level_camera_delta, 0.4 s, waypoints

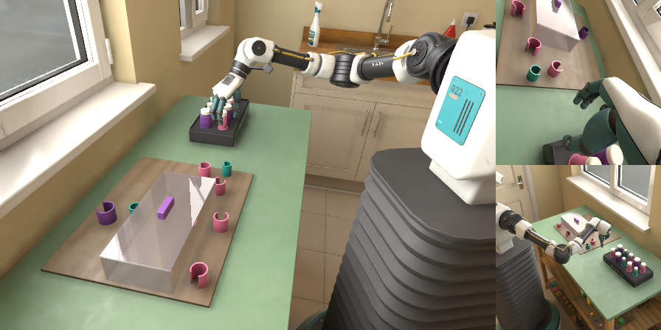R -44 480 1008, -1 100 0, -71 0 -70, 53, tips 15 13 124, 24 81 125, 6 81 125, -10 41 66, -22 39 59. Base. Camera 616, 3 55 83, 100 -5 0

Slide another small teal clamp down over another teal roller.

R509553359499466500500t500499500i500501500r500500500l500500500
